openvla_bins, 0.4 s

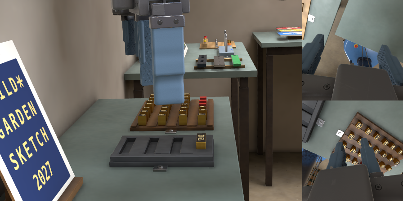R -30 -108 1057, 5 98 22, -59 -15 79, 28. L 9 -19 529, 5 97 22, -14 -21 97, 94. Base. Camera 1125, -5 -97 -22

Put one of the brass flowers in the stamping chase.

175 143 146 125 72 117 77 128 128 128 128 128 128 255 128 128 128
